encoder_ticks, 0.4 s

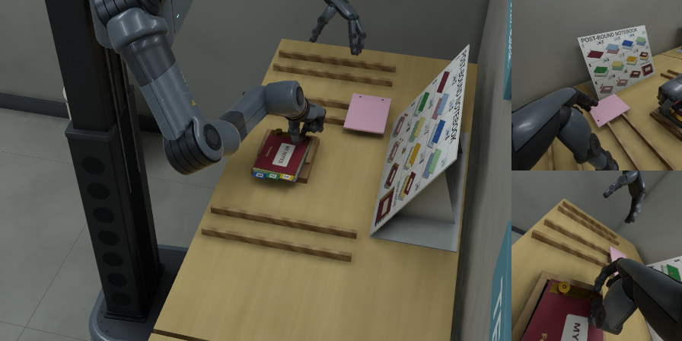R joints 30 38 -81 107 19 -40 27, 390 43 44, 0 -1 -100, 45 89 0, 4, tips 17 31 107, 25 58 109, 6 45 64, -14 43 57. L joints -16 67 -8 118 85 -43 6, 436 298 158, -17 -45 -88, -96 27 5, 96, tips 17 12 122, 29 -105 124, 6 -107 125, -18 -107 121. Torso joints 850. Base. Camera 551 -1443 1288, -14 73 -67, 98 17 -2
2391,2481,1127,3263,2267,1596,2352,4,17,31,107,25,58,109,6,45,64,-14,43,57,1862,2814,1955,3390,3012,1564,2117,96,17,12,122,29,-105,124,6,-107,125,-18,-107,121,850,0,0,2048

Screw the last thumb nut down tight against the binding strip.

2247,2413,1211,3253,2049,1480,2543,0,25,52,96,24,38,94,6,45,64,-13,43,57,1865,2814,1953,3389,3010,1563,2119,96,17,13,122,29,-105,124,6,-107,124,-18,-106,121,850,0,0,2048
